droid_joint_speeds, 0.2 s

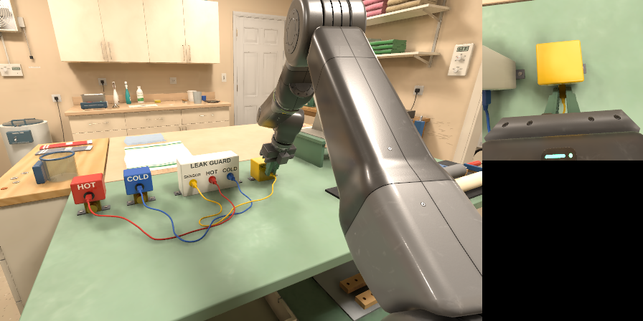R joints 2 58 54 11 44 -23, 800 -66 924, 41 11 -90, 25 -97 -1, 13. Torso joints 471. Camera -8 189 1260, 93 -17 -33, -18 -98 0

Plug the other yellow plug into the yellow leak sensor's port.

[0.00, 0.00, 0.00, 0.00, 0.00, 0.00, 0.71, 0.000]
